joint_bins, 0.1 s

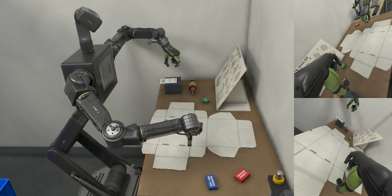R joints 60 40 -56 67 107 -78 -72, 537 -200 97, 0 13 -99, 4 99 13, 33, tips 16 12 115, 16 77 108, 6 43 75, -10 40 66, -22 39 60. L joints 50 93 -42 122 99 -56 -3, 395 327 236, 2 -5 -100, -84 54 -4, 33, tips 16 -12 115, 16 -77 108, 6 -43 75, -10 -40 66, -22 -39 60. Torso joints 387. Base. Camera 627 -1203 884, -23 85 -48, 97 20 -11

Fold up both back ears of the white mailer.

128 127 128 125 128 128 126 66 128 130 131 128 124 127 128 128 126 128 128 128 128 128 127 128 114 128 120 129 124 113 67 128 126 131 128 132 127 128 128 127 128 128 127 128 128 127 128 128 128 128
